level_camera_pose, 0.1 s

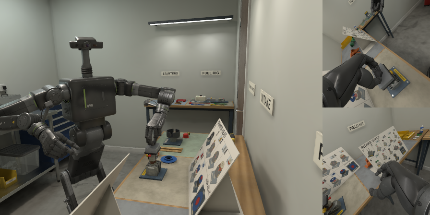R -337 320 794, 79 58 21, 25 1 -97, 28, tips 15 17 124, 15 77 125, 6 44 74, -10 40 66, -21 39 59. L -50 372 1005, -2 100 -2, 47 3 88, 20, tips 15 -29 124, 23 -65 125, 6 -64 125, -10 -41 57, -22 -41 52. Base. Camera 1420, -1 20 98, 100 3 0
R416580449579558521525501403028t500500500i500500500m500500500r500500500l500500500 L487593501498600498547503588020t500500500i500500500m500500500r500500500l500500500 B500500500

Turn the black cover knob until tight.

R416580448579557521525501403028i499500500l501500500 L487593501498600498581503558005t501485496i500508498m500508497r500499499l500499499
